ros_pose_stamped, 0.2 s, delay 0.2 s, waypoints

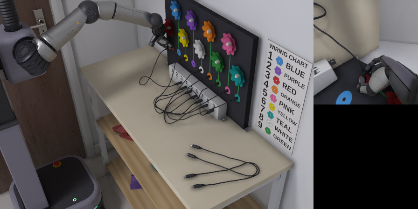R 689 -121 121, 56 -31 -77, 0 93 -38, 13, tips 14 21 91, 14 58 92, 5 37 62, -8 34 55. Base. Camera -101 -1474 1013, 36 70 -62, 87 -50 -6
pose: {position: {x: 0.6887, y: -0.1210, z: 0.1213}, orientation: {x: -0.055, y: 0.939, z: -0.183, w: 0.287}}
gripper: {position: 0.0135}
thumb: {thumb_x: 0.0141, thumb_y: 0.0210, thumb_z: 0.0910}
index: {index_x: 0.0141, index_y: 0.0576, index_z: 0.0918}
middle: {middle_x: 0.0053, middle_y: 0.0365, middle_z: 0.0619}
ring: {ring_x: -0.0085, ring_y: 0.0337, ring_z: 0.0551}
base: {forward: 0.0000, left: 0.0000, turn_left: 0.000}

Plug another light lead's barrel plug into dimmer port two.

pose: {position: {x: 0.6623, y: -0.1127, z: 0.1429}, orientation: {x: -0.055, y: 0.939, z: -0.183, w: 0.287}}
gripper: {position: 0.0132}
thumb: {thumb_x: 0.0147, thumb_y: 0.0206, thumb_z: 0.0913}
index: {index_x: 0.0143, index_y: 0.0580, index_z: 0.0919}
middle: {middle_x: 0.0050, middle_y: 0.0365, middle_z: 0.0623}
base: {forward: -0.0001, left: 0.0004, turn_left: 0.000}
